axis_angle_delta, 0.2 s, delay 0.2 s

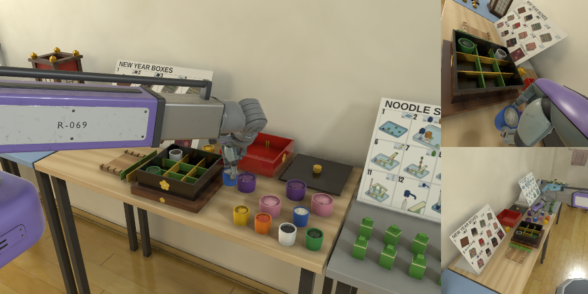R 632 -201 95, 0 -1 -100, 73 68 -1, 19, tips 15 18 122, 15 72 123, 6 33 79, -8 29 71, -17 31 63. Base. Camera -168 -598 619, 79 42 -45, 47 -88 0

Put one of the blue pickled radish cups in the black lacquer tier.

position: 0.1 7.4 4.8; rotation: 0.00 -0.03 -1.00 2.8; gripper: 1.7; thumb: 0.0 0.2 0.0; index: 0.0 -0.2 0.0; middle: 0.0 0.1 0.2; ring: 0.0 0.1 0.2; little: 0.0 0.1 0.4
base: 0.0 0.0 0.0
